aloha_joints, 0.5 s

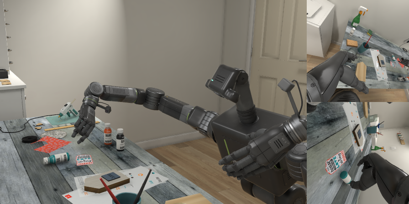R joints -31 110 65 73 136 -67 -109, 643 -444 855, 64 -4 -76, -2 100 -6, 37, tips 15 11 124, 15 82 126, 6 44 74, -10 40 66, -22 39 60. L joints 89 72 -7 119 113 -92 98, 432 241 998, -2 -88 -47, -90 -19 39, 96, tips 15 12 123, 21 -106 124, 4 -106 125, -13 -107 122, -28 -104 102. Torso joints 54. Camera 1010 806 1304, -49 -84 -23, -87 50 1
[1.552, 1.250, -0.122, 2.079, 1.978, -1.606, 1.708, 1.00, 0.015, 0.012, 0.123, 0.021, -0.106, 0.124, 0.004, -0.106, 0.125, -0.013, -0.107, 0.122, -0.028, -0.104, 0.102, -0.544, 1.912, 1.126, 1.279, 2.374, -1.174, -1.903, 0.39, 0.015, 0.011, 0.124, 0.015, 0.082, 0.126, 0.006, 0.044, 0.074, -0.010, 0.040, 0.066, -0.022, 0.039, 0.060, 0.054]

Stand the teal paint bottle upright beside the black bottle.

[1.551, 1.252, -0.120, 2.081, 1.980, -1.606, 1.708, 1.00, 0.015, 0.012, 0.123, 0.021, -0.106, 0.124, 0.004, -0.106, 0.125, -0.013, -0.107, 0.122, -0.028, -0.104, 0.102, -0.769, 2.153, 1.156, 0.934, 2.510, -1.105, -2.120, 0.39, 0.015, 0.011, 0.124, 0.015, 0.082, 0.126, 0.006, 0.044, 0.074, -0.010, 0.040, 0.066, -0.021, 0.039, 0.059, 0.054]
